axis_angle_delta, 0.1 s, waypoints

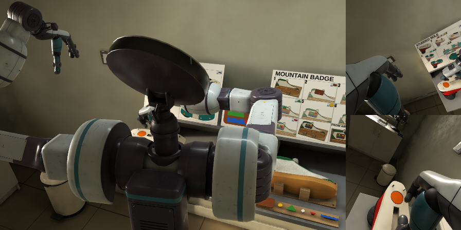R 629 289 234, 1 0 -100, 45 89 1, 20, tips 24 30 133, 25 86 135, 9 54 92. L 454 522 681, 0 0 -100, -100 0 0, 119, tips 21 14 152, 30 -130 154, 6 -130 154. Base. Camera -634 -244 1216, 79 26 -56, 24 -97 -10

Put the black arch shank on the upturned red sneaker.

right position: -0.1 -9.2 0.2; rotation: -0.02 0.01 -1.00 16.3; gripper: 1.5; thumb: 0.0 0.4 0.0; index: 0.0 -0.4 0.0; middle: 0.0 0.0 0.1
left position: -0.1 -0.2 0.1; rotation: 0.89 0.24 0.39 0.3
base: 0.0 0.0 0.0
